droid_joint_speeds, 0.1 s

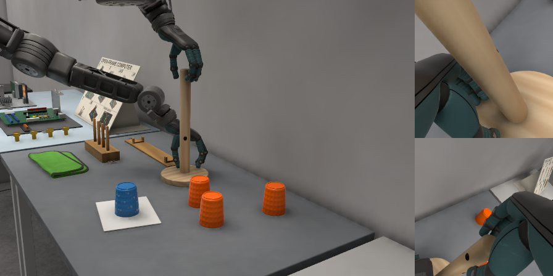R joints 91 8 -96 66 63 -105 123, 637 -69 1103, 1 2 -100, 40 -92 -1, 46, tips 16 17 124, 21 79 126, 4 77 125, -13 74 121. L joints 54 0 -70 39 50 -35 13, 666 -46 833, -3 -10 -99, -88 48 -2, 43, tips 15 -18 124, 21 -76 126, 4 -76 125, -13 -76 122. Torso joints 452. Base. Camera 7 -1094 1262, 55 79 -27, 82 -56 2

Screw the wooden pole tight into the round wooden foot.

[0.12, 0.67, -0.16, 0.93, -0.29, 1.12, -1.40, 0.53, 0.000, 0.000, 0.000, 0.000, 0.000, 0.000, 0.000, 0.000, 0.000, 0.000, 0.000, 0.000, 0.01, -0.04, 0.00, -0.09, 0.04, 0.04, -0.06, 0.52, 0.000, 0.000, 0.000, 0.000, 0.000, 0.000, -0.003, 0.005, -0.010, 0.000, 0.000, 0.000, 0.009, 0.000, 0.000, 0.00]
